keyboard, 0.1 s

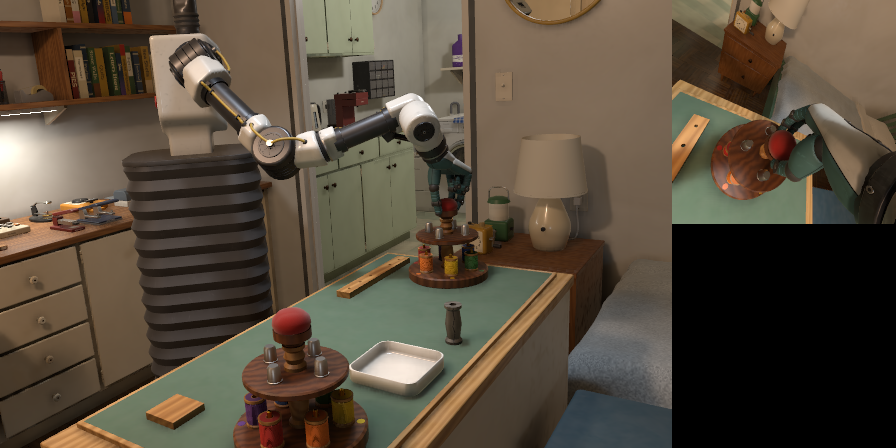R 226 306 1347, -1 100 0, 72 1 70, 41, tips 14 19 124, 24 75 125, 7 75 125, -10 40 58, -21 40 52. Base. Camera 479, -2 24 97, 100 7 0

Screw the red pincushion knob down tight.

> e5 x15
